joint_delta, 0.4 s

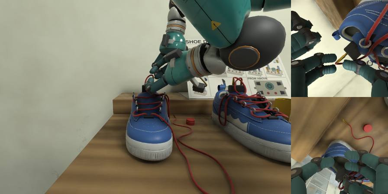R joints 116 44 -66 67 -82 93 6, 617 -66 139, 0 18 -98, -73 -68 -13, 18, tips 0 -18 129, 12 17 131, -12 17 131. L joints 146 6 -120 88 -110 103 -83, 567 -17 149, 80 56 -21, -53 50 -69, 10, tips 0 14 129, 12 -13 131, -12 -13 131. Torso joints 378. Base. Head 0 10. Camera 188 0 158, 98 0 -17, 0 -100 0

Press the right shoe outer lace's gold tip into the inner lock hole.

R500500500499500500500501t500500500i500499499m500500500 L512476496496517521441495t500497499i500502499m500502499 E501500
